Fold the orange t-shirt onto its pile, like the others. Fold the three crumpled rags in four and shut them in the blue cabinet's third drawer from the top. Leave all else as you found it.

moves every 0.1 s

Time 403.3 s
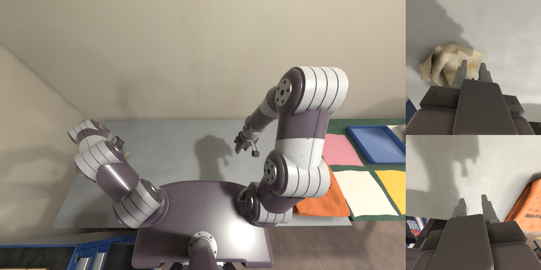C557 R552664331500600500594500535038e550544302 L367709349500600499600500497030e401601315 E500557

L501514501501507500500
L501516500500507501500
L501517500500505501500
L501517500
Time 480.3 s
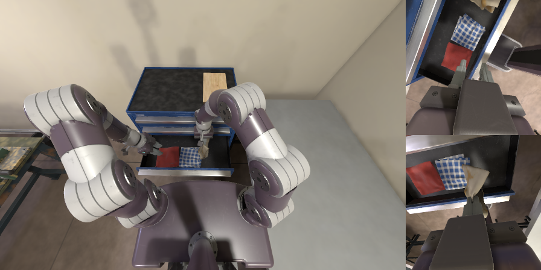C557 R502669346500600500600500501003e523558308 L445665329540591512527500404034e436550295 E500557

hold
hold
hold
hold
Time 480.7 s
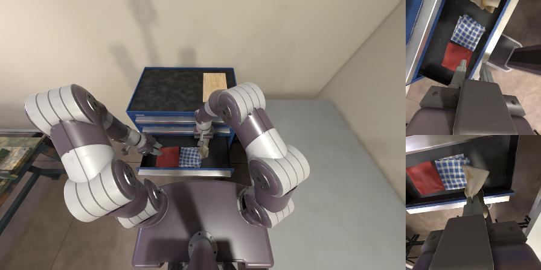C557 R502669346500600500600500501003e523558308 L445665329540591512527500404034e436550295 E500557

hold
hold
hold
hold
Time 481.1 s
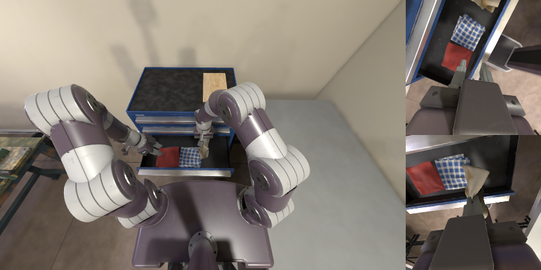C557 R502669346500600500600500501003e523558308 L445665329540591512527500404034e436550295 E500557

hold
hold
hold
hold
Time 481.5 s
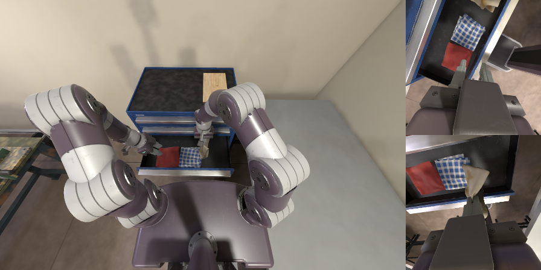C557 R502669346500600500600500501003e523558308 L445665329540591512527500404034e436550295 E500557

hold
hold
hold
R502500499500496500500 L500499499
R504500498500492500500 L499499499
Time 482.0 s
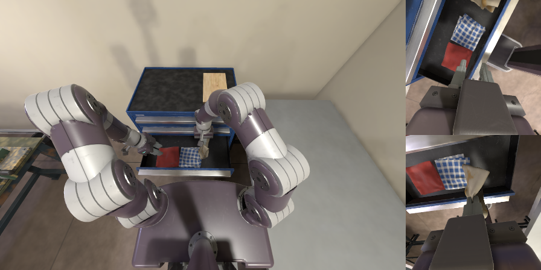C557 R502669346500600500600500503003e523558308 L445665329540591512527500404034e436550295 E500557

R506499498500487500500 L498499499
R507499498500484500500 L498499498
R508500498500482500500 L498499498
R508500498500481500500 L497499499
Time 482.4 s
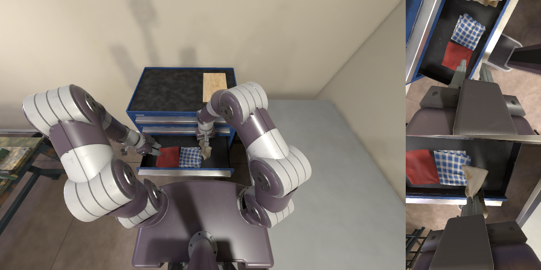C557 R504670346500600500597500525003e524558308 L443665329541591512527500404034e435550295 E500557

R508500498500481500500 L497499499
R508500498500480500500 L497499499
R508500497500480500500 L498499499
R509500497500480500500 L498499498
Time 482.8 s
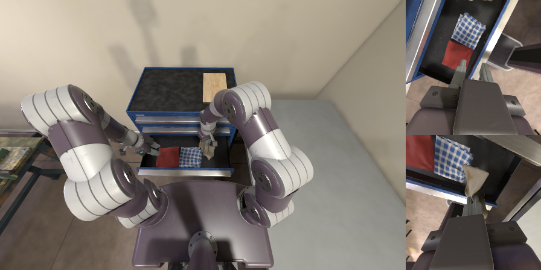C557 R507670345500600500586500551003e526557308 L442665329541591512527500404034e434550295 E500557

R509501498500481500500 L497499498
R508500498500481500500 L497499499
R507500498500481500500 L498500499
R508500498500480500500 L498500499
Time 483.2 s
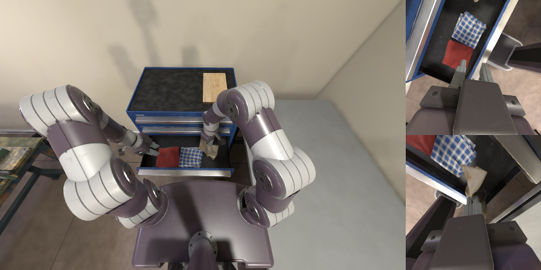C557 R511670345500600500568500573003e527557308 L441665329541591512527500404034e434551295 E500557

R508501498501481500500 L497499498
R508501498501481500500
R508501498500481500500 L498499498
R508501498500480500500 L498499499
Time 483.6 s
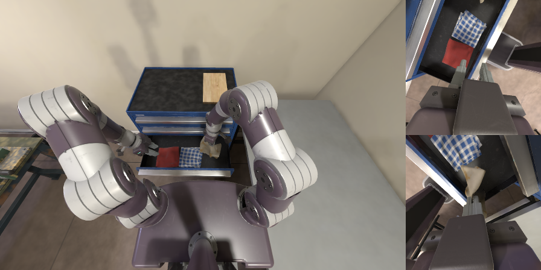C557 R514671345500600500545500589003e529557308 L439665329541591512527500404034e433551295 E500557

R508501498500480500500 L497499499
R507500499500481500500 L498499499
R507500499500481500500 L498499499
R507501498500481500500 L498499498
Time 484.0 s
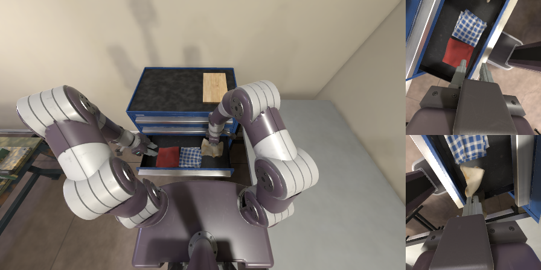C557 R517672344500600500517500598003e531557308 L438665329541591512527500404034e432551295 E500557

R508501498500480500500 L498499498
R508501499500480500500 L498499498500500501500
R507501500500481500500 L498500499500499501500
R507501499500481500500 L498500499500499501500
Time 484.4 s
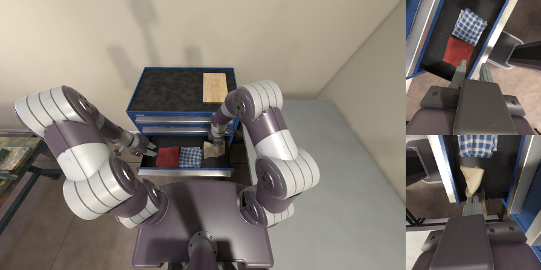C557 R519673344500600500489500599003e532557309 L437665328540591512527500404034e432551295 E500557

R507501499501480500500 L498499499500499501500
R507501499501480500500 L498499498
R507501499500481500500 L498499498499499501500
R507502499500481500500 L498500498
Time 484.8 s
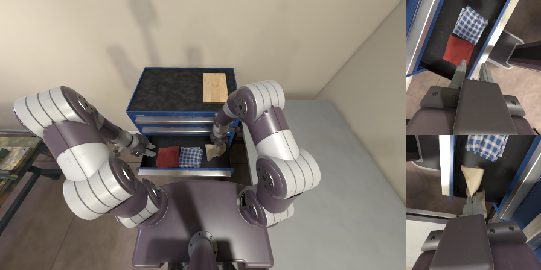C557 R522673344500600500464500593003e533557309 L436665328539591512528500404034e432551294 E500557

R507502499500481500500 L498500499500499501500
R507502499500481500500 L498500499500499502500
R507502499500480500500 L498499498
R507502498500480500500 L498500498
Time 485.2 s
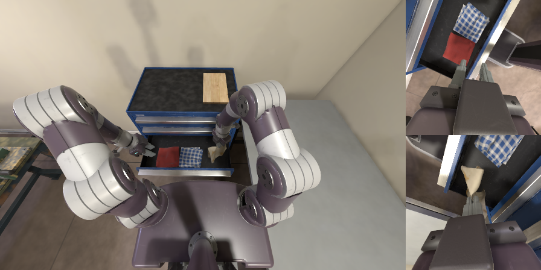C557 R525675344500600500436500577003e535558310 L435665328537592512530500405034e432550294 E500557

R506502499500481500500 L498500499500499501500
R506502499500481500500 L498500499
R507502499500481500500 L499500498499499501500
R507502499500480500500 L499500498
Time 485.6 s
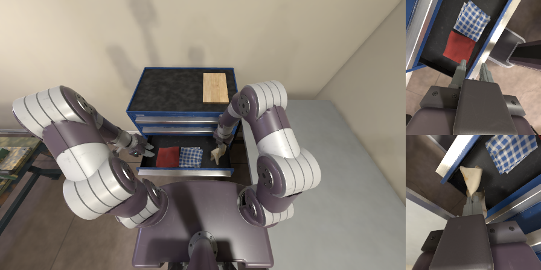C557 R528676344500600500417500556003e536558311 L434666328536593512531500405034e431551294 E500557

R506502499501480500500 L498500499500499502500
R506503499501481500500 L498500499
R507503499500481500500 L499500498500499501500
R507503499500481500500 L498500498
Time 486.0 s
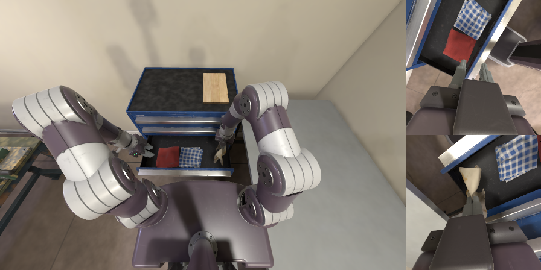C557 R530677344500600500405500531003e537559312 L433666327534593512532500405034e431550294 E500557

R506503499500481500500 L498500499499499501500
R505502499500482500500
R504501499500486500500 L499499498500500501500
R503501499500490500500
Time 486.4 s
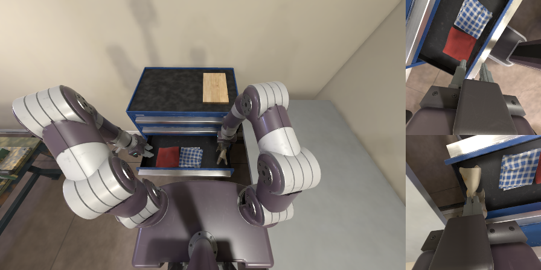C557 R532679344500600500400500506003e538560312 L432666327533594511533500406034e431550294 E500557

hold
R501500499500498500500
hold
R501499499
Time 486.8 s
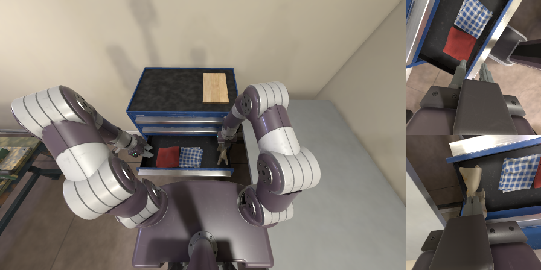C557 R532679344500600500400500501003e538560313 L432666327533594511533500406034e431550294 E500557

hold
hold
hold
hold
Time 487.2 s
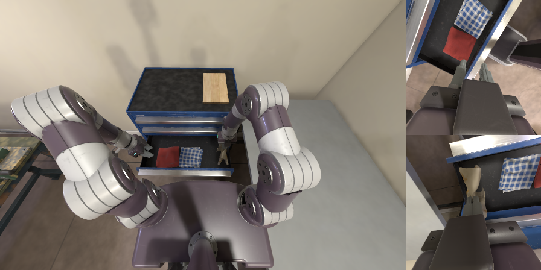C557 R532679344500600500400500501003e538560313 L432666327533594511533500406034e431550294 E500557

R500500500
R501504500
R502509499
R505515499
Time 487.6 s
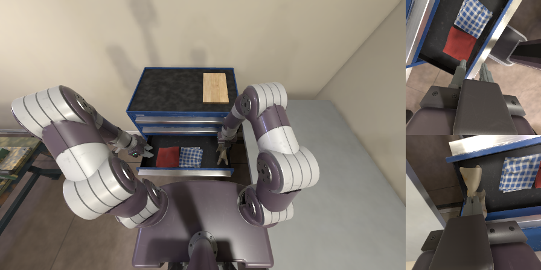C557 R533681344500600500400500501003e538562314 L432666327533594511533500406034e431550294 E500557

R507519500
R509520500
R512519499
R517518499501500499500
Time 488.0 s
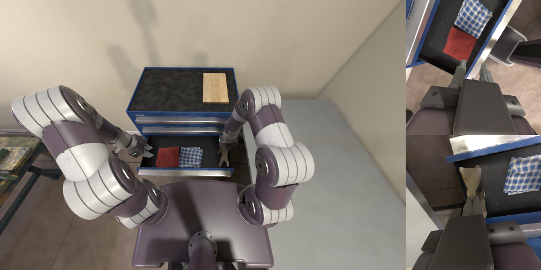C557 R536689344500600499400500501003e540568318 L432666327533594511533500406034e431550294 E500557

R520517499501500498500
R517517499501499497500
R512517499500499497500
R501518499500500497500
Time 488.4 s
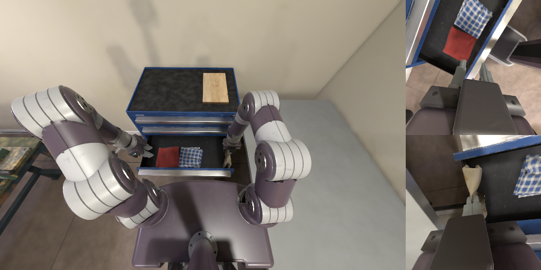C557 R543697344504600500400504501003e543574322 L432666327533594511533500406034e431550294 E500557

R491518499501500496500
R484516499501500496500 L500500499
R481513499500500497500
R480511499500500497500
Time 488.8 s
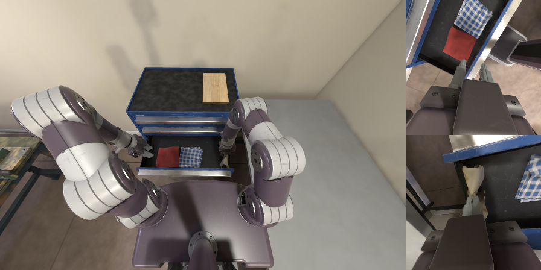C557 R538704345509600500400509501003e536582323 L432667327533594511533500406034e431550294 E500557

R479511499500499497500
R479511500500500497500
R480512499500500496500
R481512499500500496500
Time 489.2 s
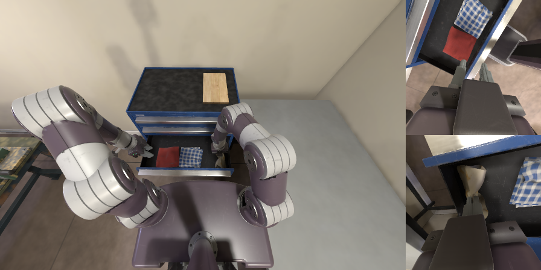C557 R529710344515599500401515501003e528588322 L432667327533594511533500406034e431550294 E500557

R481512499500500496500
R481512500500500496500
R481512500501500495500
R482513499501499494500
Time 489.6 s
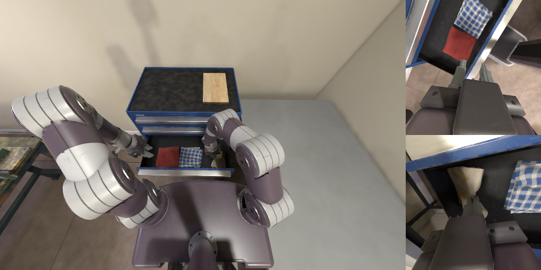C557 R520715345522598500402522501003e519595321 L432667327533594511533500406034e431550294 E500557

R482514499500499494500
R483515500500500494500
R483515500500500493500
R483515500500500493500
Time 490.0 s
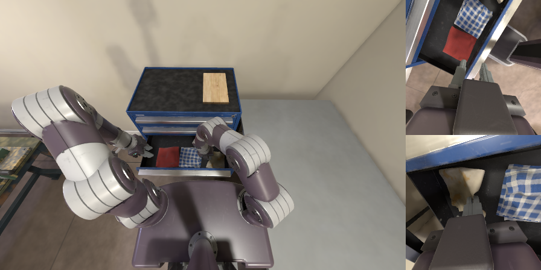C557 R512722345531595499405531501003e510605320 L432667327533594511533500406034e431550294 E500557

R484515499500500493500
R486513499501500493500
R487512500501499493500
R489511500500499493500
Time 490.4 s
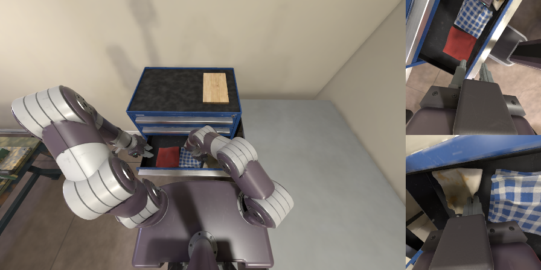C557 R506727345540591499409540501003e503616318 L432667327533594511533500406034e432550294 E500557

R491510500500500493500
R493507500500500494500
R495504499501500496500
hold
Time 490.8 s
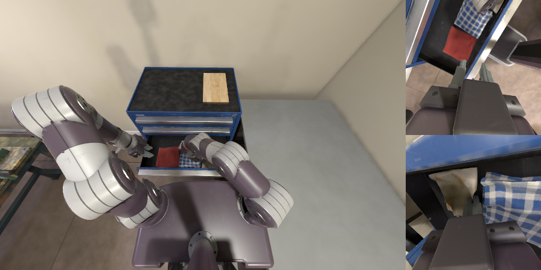C557 R502731345549587499413549501003e500624316 L432667327533594511533500406034e432550294 E500557

R500500499500500499500
hold
hold
R500499500500500500510
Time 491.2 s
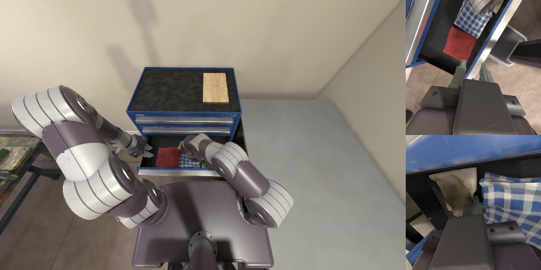C557 R502731345550586499414550501003e499625316 L432667327533594511533500406034e432550294 E500557

R499498500500500500512e498498501
R499498499e497497502
R498498499500500500507e497497501
Re498498500
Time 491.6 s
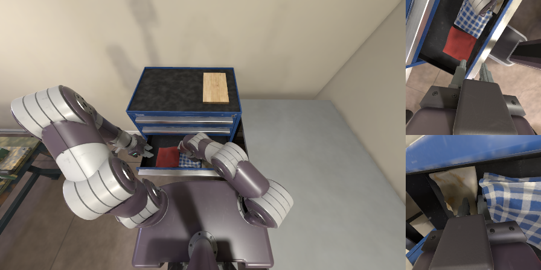C557 R501730345550587499413550501022e498624316 L432666327533594511533500406034e432550294 E500557

R498498499500500501500
R495495500500500503500
R491490500500500505500
R488485499501500508500
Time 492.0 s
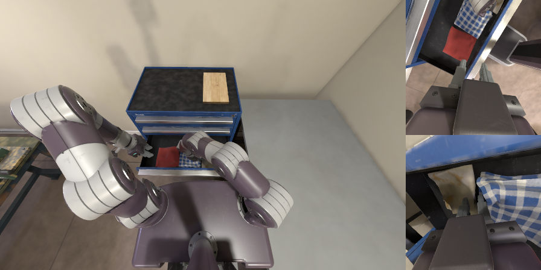C557 R499728345547588499412547501022e498620316 L432666327533594511533500406034e432550294 E500557

R487480499501500511500
R491475499500501512500
R496471500500502513500
R503468499500504513500
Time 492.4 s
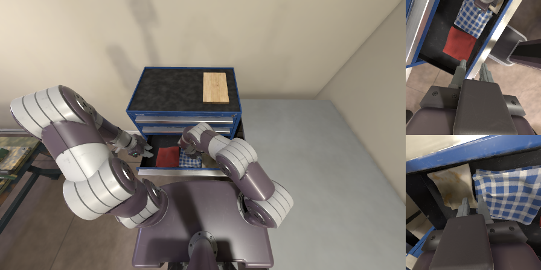C557 R495720345533594500406533502022e501605317 L432666327533594511533500406034e432550294 E500557

R509466499501505512500
R514465499501505512500
R516467498501505512500
R518469498500507509500
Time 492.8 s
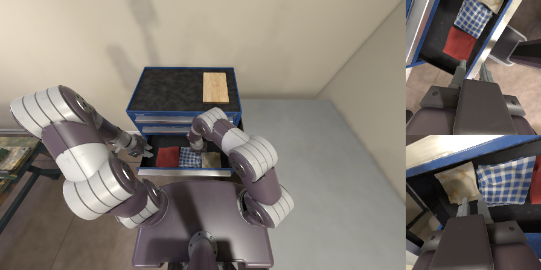C557 R499705344513599501401513509022e510587317 L432666327533594511533500406034e432550294 E500557

R520471497500509505500
R522473497500511503500
R525474497500511502500
R528475496500511502500
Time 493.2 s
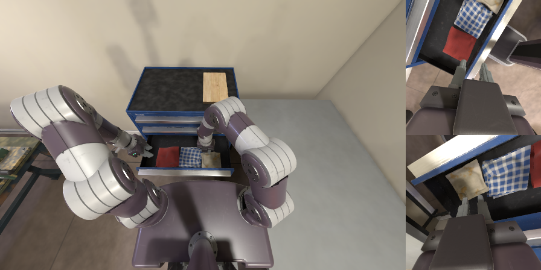C557 R507694344507600500403507522022e520574315 L432666327533594511533500406034e432550294 E500557

R530476495500511502500
R532477495500511502500
R534479495500512502500
R535481496500511502500
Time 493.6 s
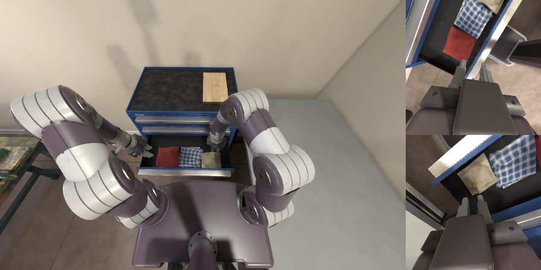C557 R521684342502600500408502539022e531565312 L432666327533594511533500406034e431550294 E500557

R535483496500510501500
R529487496500508501500
R522491496500506501500
R512495497500503500500
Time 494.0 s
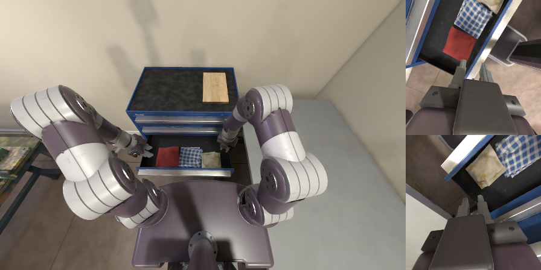C557 R532678341500600500413500549022e539559309 L432666327533594511533500406034e431550294 E500557

R505498499
hold
hold
hold
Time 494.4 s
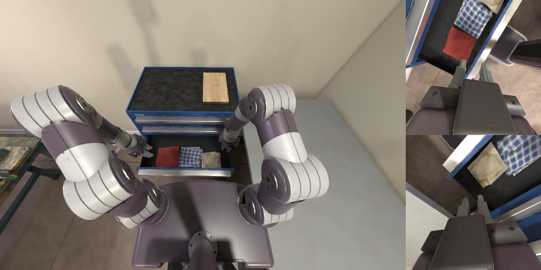C557 R535678340500600500414500551022e540559309 L432666327533594511533500406034e431550294 E500557

hold
B497500500
R500499499 B487500500
B473500500
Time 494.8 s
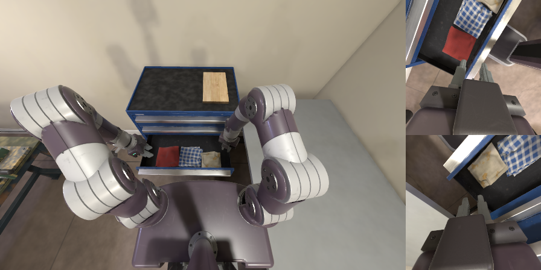C558 R534678339500600500414500551022e540559307 L432666326533594511533500406034e431550292 E500557

B460500499
B449501498
B441501498
B437501498
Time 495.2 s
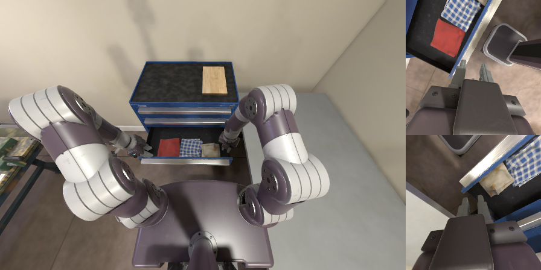C557 R534678339500600500414500551022e540558308 L432666326533594511533500406034e431550293 E500557

B438500498
B441500497
B449500498
B458501498
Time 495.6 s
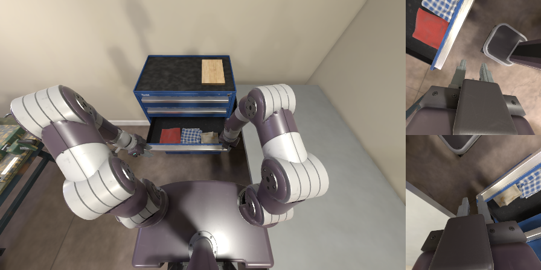C557 R534677341500600500414500551022e540559310 L432666328533594512533500406034e431550295 E500557

B470501499
B484500499
hold
hold
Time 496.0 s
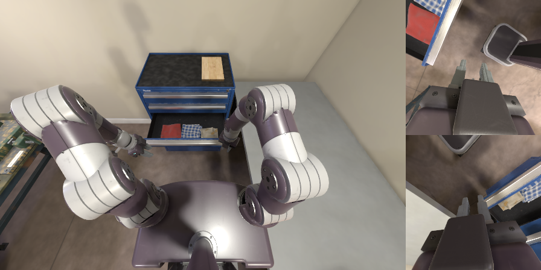C557 R534677341500600501414500551022e540559310 L432666328533594512533500406034e432550295 E500557

hold
hold
hold
L498504499499497502493
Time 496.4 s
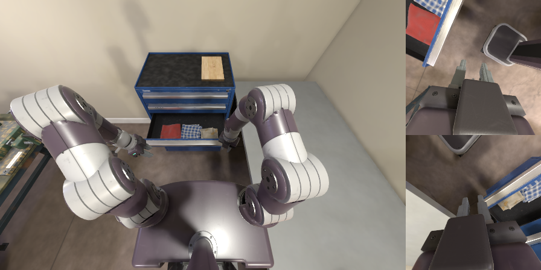C557 R534678340500600500414500551022e540559308 L432666327533594511533500406034e431550294 E500557

L495511501498494505480
L493519504497492507500
L491524505496489509486
L490526506495487511500
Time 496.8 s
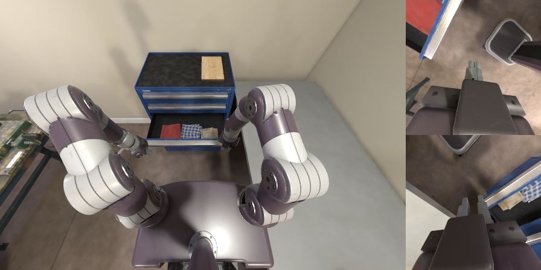C557 R534678340500600500414500551022e540559308 L429674329523597510544499410000e431554299 E500557

L491526506496486511500
L492527508498486511500
L492527510501485512500
L493526512503485512500
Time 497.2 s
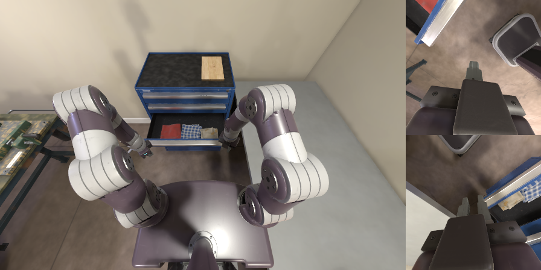C557 R534678340500600500414500551022e540559308 L425685332505599509561504421000e431561308 E500557

L495525512504485511500
L498524514506486510500
L500523516509486509500
L503521517511486507500
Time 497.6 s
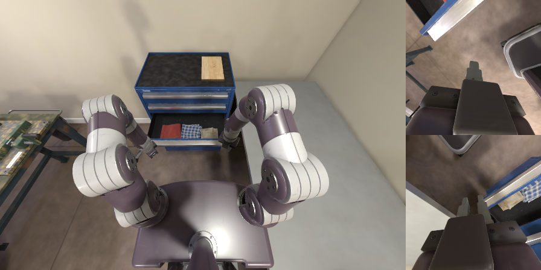C557 R534678340500600500414500551022e540559308 L423697338487598516574520436000e436573312 E500557

L506520517512487506500
L510520518514488504500
L513518518515489501500
Re500500501 L516516516516490499500e516529487
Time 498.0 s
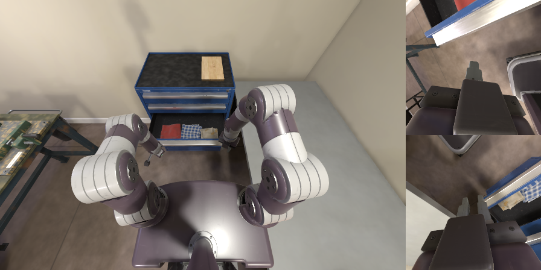C557 R534678340500600500414500551022e540559308 L426706346477593530583535456000e444586307 E500557

Re500500502 L518515515516490498500e514525497
Re500500502 L521514513516491496500e513522503
L523512511516493493500
Re500500501 L526511509516494491500e511519505
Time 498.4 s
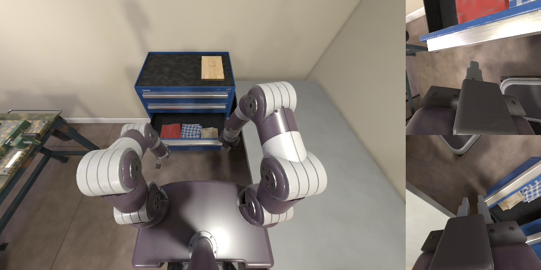C557 R534677340500600500414500551022e540557309 L434711351477585547589538475000e450594307 E500557

Re500500502 L527510508516494490500e512518508
Re500500503 L528509506515494489500e512518506
Re500500503 L528507504514495488500e511518504
L528506501513496486500
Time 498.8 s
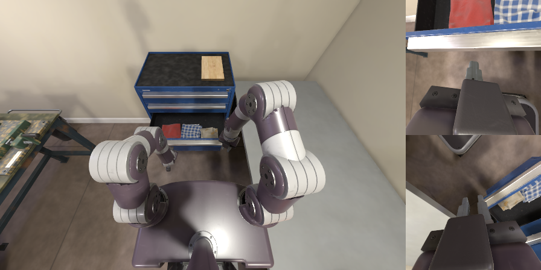C557 R534677340500600500414500551022e540557310 L444715354483577561595530490000e455602310 E500557

Re500500502 L527505499511497485500e508516504
Re500500502 L527505497510498485500e509516506
Re500500502 L525504496510498485500e510516505
Re500500502 L521502495508498488500e509514502
